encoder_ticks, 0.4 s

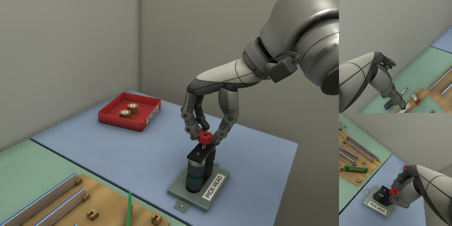R joints 10 50 -31 135 23 -79 44, 507 -264 970, 0 0 -100, 98 19 0, 20, tips 16 33 133, 25 69 135, 7 68 136, -11 64 132. L joints 43 38 -34 119 31 -100 55, 649 183 1101, 0 0 -100, -100 0 0, 104, tips 9 10 133, 25 -112 135, 6 -113 135, -11 -113 131. Torso joints 841. Base. Camera 302 77 1220, 58 -67 -48, -74 -67 5
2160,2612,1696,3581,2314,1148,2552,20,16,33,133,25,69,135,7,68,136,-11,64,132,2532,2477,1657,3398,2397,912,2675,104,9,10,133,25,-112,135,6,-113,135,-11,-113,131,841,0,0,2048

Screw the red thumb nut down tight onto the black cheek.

2158,2610,1694,3578,2310,1151,2551,5,16,42,131,24,64,134,7,64,134,-11,64,132,2532,2477,1657,3398,2397,912,2675,104,9,10,133,25,-112,135,7,-113,135,-11,-113,131,841,0,0,2048
